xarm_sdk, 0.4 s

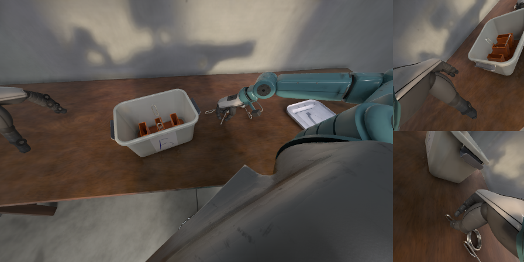R 397 -402 35, 1 0 -100, 89 45 1, 5, tips 15 33 124, 16 61 125, 7 43 74. L 565 112 236, 0 0 -100, -71 70 0, 96, tips 15 12 123, 21 -106 124, 4 -106 125. Base. Head -40 54. Camera 171 -47 491, 44 -38 -81, -65 -76 0
right.set_servo_cartesian([397.4, -402.2, 34.5, 179.2, 0.2, 117.0])
right.set_gripper_position(41)
right.move_thumb(14.5, 32.7, 124.2)
right.move_index(15.6, 61.4, 125.5)
right.move_middle(6.5, 43.3, 74.1)
left.set_servo_cartesian([564.6, 111.5, 236.2, -179.9, 0.0, -134.5])
left.set_gripper_position(850)
left.move_thumb(15.1, 12.0, 123.1)
left.move_index(21.2, -105.7, 124.2)
left.move_middle(4.1, -106.2, 125.3)
base.move(0.0, 0.0, 0.0)
head.move(-40.4, 54.3)

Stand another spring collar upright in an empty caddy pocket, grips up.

right.set_servo_cartesian([398.5, -401.8, 18.0, 179.2, 0.2, 116.1])
right.move_thumb(14.6, 32.6, 124.2)
right.move_index(15.5, 61.5, 125.4)
right.move_middle(6.5, 43.3, 73.7)
left.set_servo_cartesian([564.8, 111.6, 236.2, -180.0, 0.0, -134.5])
base.move(-0.1, -0.1, 0.0)
